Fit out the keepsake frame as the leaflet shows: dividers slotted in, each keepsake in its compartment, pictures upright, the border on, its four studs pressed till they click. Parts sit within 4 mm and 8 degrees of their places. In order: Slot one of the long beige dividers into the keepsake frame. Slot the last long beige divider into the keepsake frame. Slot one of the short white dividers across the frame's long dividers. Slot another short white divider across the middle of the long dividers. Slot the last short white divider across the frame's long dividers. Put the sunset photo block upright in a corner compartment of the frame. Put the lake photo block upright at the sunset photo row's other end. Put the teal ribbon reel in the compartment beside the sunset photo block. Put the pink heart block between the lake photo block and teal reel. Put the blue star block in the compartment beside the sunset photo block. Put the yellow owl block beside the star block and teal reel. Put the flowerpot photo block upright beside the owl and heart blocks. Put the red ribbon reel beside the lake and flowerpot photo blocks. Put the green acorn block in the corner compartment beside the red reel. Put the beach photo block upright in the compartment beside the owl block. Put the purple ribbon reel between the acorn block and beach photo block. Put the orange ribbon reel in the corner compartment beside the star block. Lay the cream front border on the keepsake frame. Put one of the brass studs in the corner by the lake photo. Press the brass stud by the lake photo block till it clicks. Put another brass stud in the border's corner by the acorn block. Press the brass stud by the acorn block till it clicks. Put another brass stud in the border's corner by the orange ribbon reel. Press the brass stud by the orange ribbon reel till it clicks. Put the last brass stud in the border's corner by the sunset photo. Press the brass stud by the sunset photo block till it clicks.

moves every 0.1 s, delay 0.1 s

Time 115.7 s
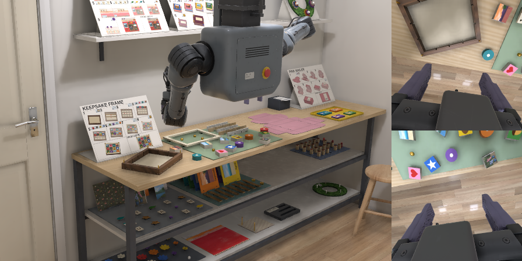C516 R577658927500600500575500566094e628556884 L473665871500600500575500566094e478638786

hold
R500497500 L500497500
R500491500e500491500 L500491500e500491500
R500487500e499485500 L500486500e500485500
R500487501e499485501 L500487501e500485499
R500494500e500493500 L500494500e500493500
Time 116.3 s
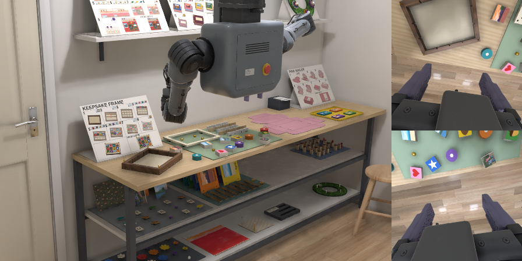C516 R577653927500600500575500566094e628553884 L474660872500600500575500566094e478634786

Le500498500
R500500499
hold
L500500500
L500501500500500500460
L497507499500502500460
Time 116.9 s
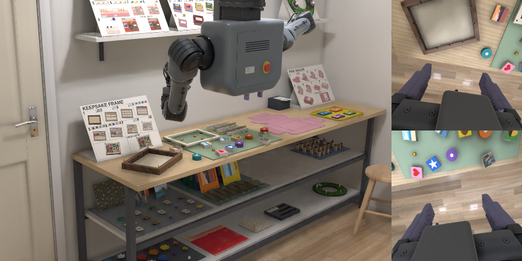C516 R577652927500600500575500566094e628551884 L474659871500600500575500566094e478632786

L492515499500504500460
L485527498500507500500
L478538496500511500460
L471545492500516500460
L466546489500520500465
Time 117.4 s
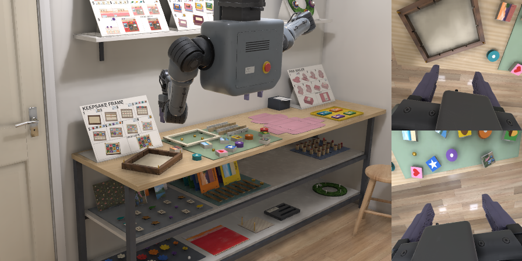C516 R577652927500600500575500566094e628551884 L467671870500600500582500558059e479635784

L466546485501522500500
L468546481501522500500
L472544476500522501500
L475541473500522501500
L478530468501523500500
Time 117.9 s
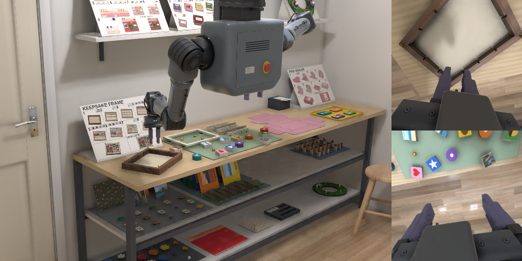C516 R577652927500600500575500566094e628551884 L450696861500600500598500520024e477640775

L482517464501523500500
L486507462500522500500
L489502460500521500500
L492500462500518500500
L496500466499515500500
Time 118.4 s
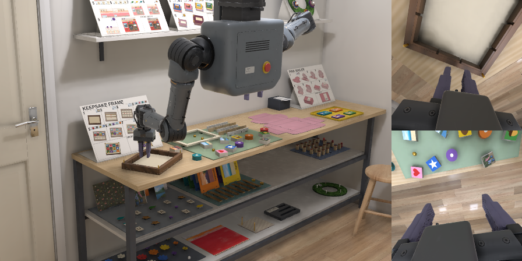C516 R577652927500600500575500566094e628551884 L440705842500600501597500477024e477647759

L498500477500510500500
L499500485500506500500
L500500493499503500500
L500500498
L500500500500500500500
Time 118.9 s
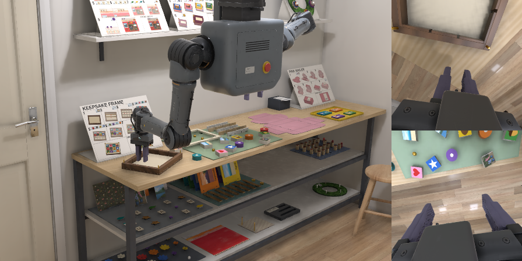C516 R577652927500600500575500566094e628551884 L439705830500600500592500460024e481650750

hold
hold
B501498499
B504493497
B508487494
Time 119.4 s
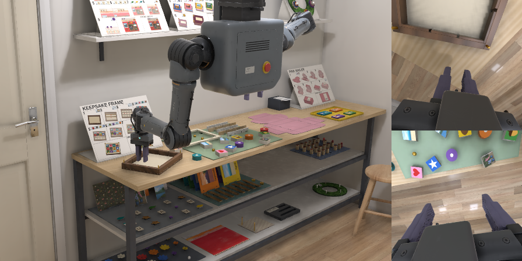C516 R577652927500600500575500566094e628551884 L439705830500600500592500460024e481650751

R501499502 B511481492
B514476490
L501500501 B517471487
B520466485
B523461483
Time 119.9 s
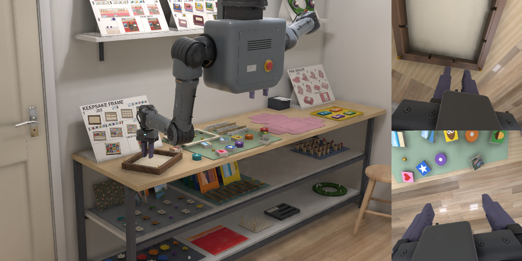C516 R587653938500600500577500564094e636551893 L445705845500600500590500457024e485650765

B525457481
B527452479
B529449477
B531446476
B533444475
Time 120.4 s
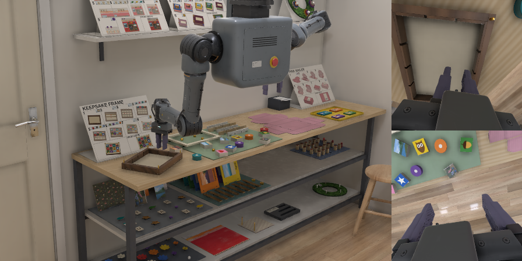C516 R613652964500600500582500557094e660551917 L464705884500600500586500450024e497650804

B534441475
B534439474
B535438473
B535438472
B535438473
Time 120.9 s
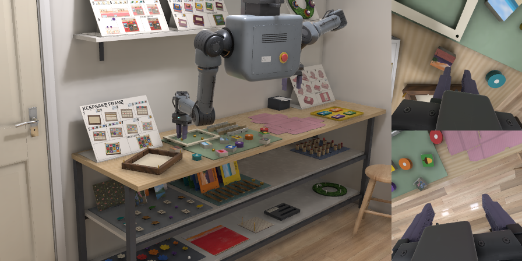C516 R642652989500600500587500549094e682551936 L486705923500600500582500442024e511650837

B535439473
B535440473
B534442474
B532444476
B530446477
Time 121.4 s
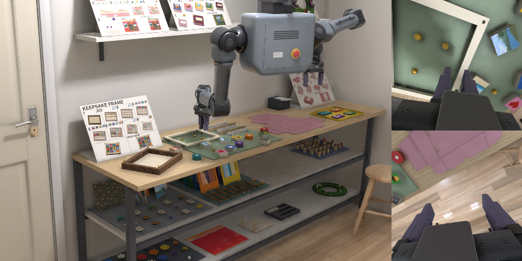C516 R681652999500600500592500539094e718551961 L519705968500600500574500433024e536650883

B529449478
B527453479
B525457481
B523461483
B520466485
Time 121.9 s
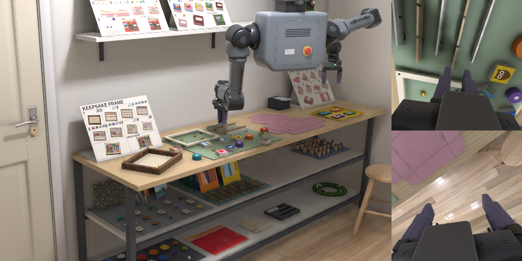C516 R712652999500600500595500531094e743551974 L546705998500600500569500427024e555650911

B517472487
B513477489
B510482492
B507487495
B504493497
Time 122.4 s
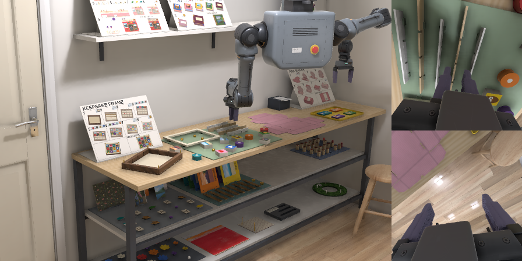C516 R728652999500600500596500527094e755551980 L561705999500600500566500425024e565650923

hold
hold
hold
hold
hold
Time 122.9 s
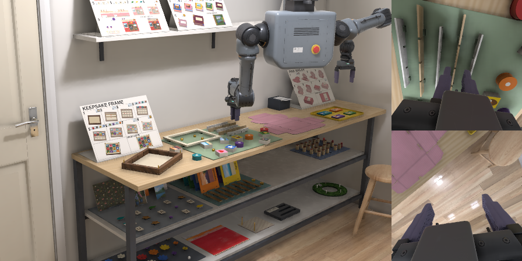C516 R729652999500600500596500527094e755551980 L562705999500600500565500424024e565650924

hold
L499504499
L497509498
L495515497
L494520496500499500500
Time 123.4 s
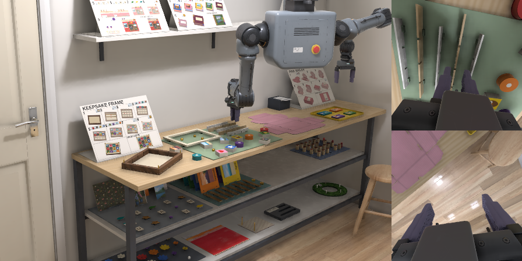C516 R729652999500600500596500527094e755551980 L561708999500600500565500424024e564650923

L494523495
L495523496500499500500
L497520498
L499515500500500500476
L500509500
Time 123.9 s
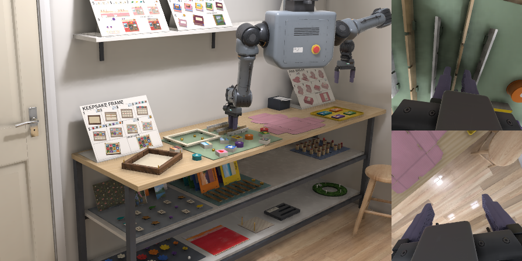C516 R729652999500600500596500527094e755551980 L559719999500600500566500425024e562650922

L500505500
hold
hold
hold
hold
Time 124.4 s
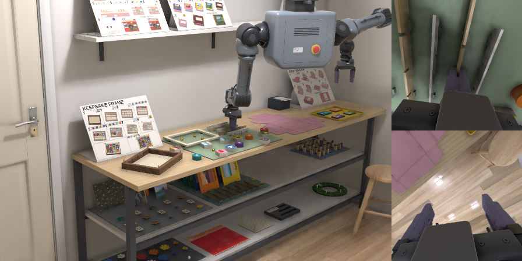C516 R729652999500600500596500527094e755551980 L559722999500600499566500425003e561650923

hold
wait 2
Le504501498
hold
Le507500498
hold
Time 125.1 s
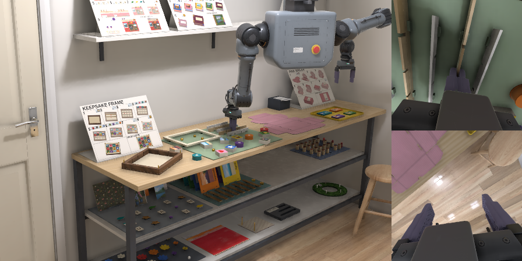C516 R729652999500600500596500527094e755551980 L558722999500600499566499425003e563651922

L501499500e506500499
L499492500
L500483500
L497471497
L494463492500499500500
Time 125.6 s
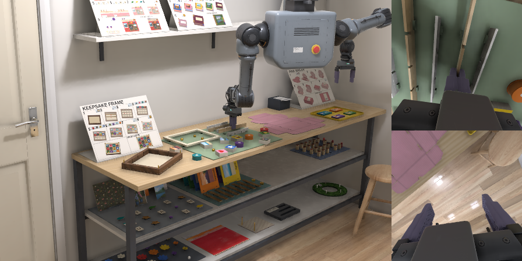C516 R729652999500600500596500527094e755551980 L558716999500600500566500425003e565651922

L486471480500498500500
L476483467500497500500
L467494455499496500500
L463499450499496500500
L461500448499495501500
